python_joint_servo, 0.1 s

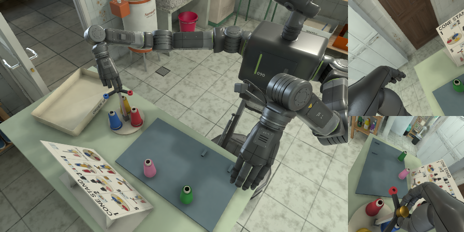R joints 85 58 -41 39 90 -108 -74, 483 -545 248, 0 0 -100, 50 87 0, 19, tips 14 29 125, 24 63 126, 6 62 125, -10 40 66, -22 40 59. L joints 95 8 -46 65 43 -105 37, 603 71 380, 0 0 -100, -100 0 0, 96, tips 15 12 123, 21 -106 124, 4 -106 125, -13 -107 122, -28 -104 102. Torso joints 338. Camera 938 78 941, -51 -36 -78, -56 83 -1
right.servo_j([1.484, 1.009, -0.713, 0.687, 1.579, -1.879, -1.290])
right.gripper.move(0.019)
right.move_thumb(0.014, 0.029, 0.125)
right.move_index(0.024, 0.063, 0.126)
right.move_middle(0.006, 0.062, 0.125)
right.move_ring(-0.010, 0.040, 0.066)
right.move_little(-0.022, 0.040, 0.059)
left.servo_j([1.666, 0.142, -0.801, 1.126, 0.750, -1.830, 0.645])
left.gripper.move(0.096)
left.move_thumb(0.015, 0.012, 0.123)
left.move_index(0.021, -0.106, 0.124)
left.move_middle(0.004, -0.106, 0.125)
left.move_ring(-0.013, -0.107, 0.122)
left.move_little(-0.028, -0.104, 0.102)
torso.move(0.338)

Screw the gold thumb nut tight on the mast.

right.servo_j([1.332, 1.148, -0.680, 0.983, 1.628, -1.673, -0.904])
right.gripper.move(0.015)
right.move_thumb(0.015, 0.033, 0.124)
right.move_index(0.023, 0.061, 0.125)
right.move_middle(0.006, 0.062, 0.124)
left.servo_j([1.665, 0.143, -0.801, 1.129, 0.750, -1.831, 0.646])
